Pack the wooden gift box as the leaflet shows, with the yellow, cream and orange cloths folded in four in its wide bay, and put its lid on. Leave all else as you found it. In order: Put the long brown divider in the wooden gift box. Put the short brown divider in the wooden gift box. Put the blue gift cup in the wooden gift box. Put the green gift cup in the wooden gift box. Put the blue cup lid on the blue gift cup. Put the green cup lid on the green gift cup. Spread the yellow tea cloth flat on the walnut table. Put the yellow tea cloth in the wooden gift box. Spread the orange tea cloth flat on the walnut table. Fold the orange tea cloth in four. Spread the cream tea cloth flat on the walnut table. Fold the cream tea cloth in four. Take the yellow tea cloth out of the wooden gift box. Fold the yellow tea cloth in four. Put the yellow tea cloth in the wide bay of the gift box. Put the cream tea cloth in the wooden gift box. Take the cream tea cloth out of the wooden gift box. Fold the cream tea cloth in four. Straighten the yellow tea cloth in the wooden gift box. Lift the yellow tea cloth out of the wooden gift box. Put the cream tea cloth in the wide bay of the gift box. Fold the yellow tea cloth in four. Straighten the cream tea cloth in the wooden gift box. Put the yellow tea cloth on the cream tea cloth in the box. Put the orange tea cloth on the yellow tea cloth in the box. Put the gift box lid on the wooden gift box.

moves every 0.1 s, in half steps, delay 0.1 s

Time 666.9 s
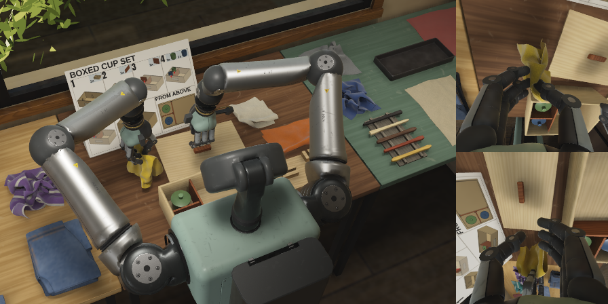C551 R495843543485598512541517411020t500480645i523518647m500518647r477518646e577757530 L452848525506600503587493550000t500512643i523488646m500494647r477487646e415759458

hold
hold
hold
hold
hold
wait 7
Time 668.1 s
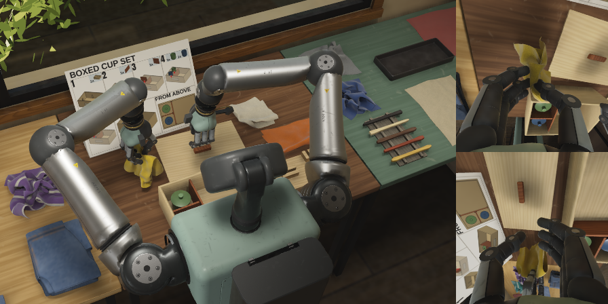C551 R495843543485598512541517411020t500480645i523518647m500518647r477518646e577757530 L452848525506600503587493550000t500512643i523488646m500494647r477487646e415759458

hold
hold
hold
hold
hold
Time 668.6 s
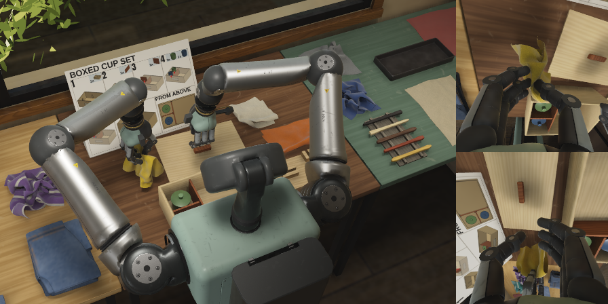C551 R495843543485598512541517411020t500480645i523518647m500518647r477518646e577757530 L452848525506600503587493550000t500512643i523488646m500494647r477487646e415759458

hold
hold
hold
hold
hold
